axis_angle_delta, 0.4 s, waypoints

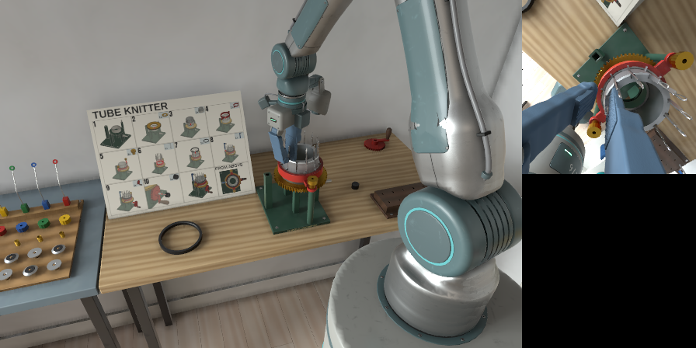R 432 228 188, 2 2 -100, 73 -69 0, 17. Base. Camera -370 258 727, 80 4 -60, 4 -100 -3

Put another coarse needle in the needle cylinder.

position: 0.1 -0.1 1.1; rotation: -0.14 0.98 -0.11 0.3
base: 0.0 0.0 0.0
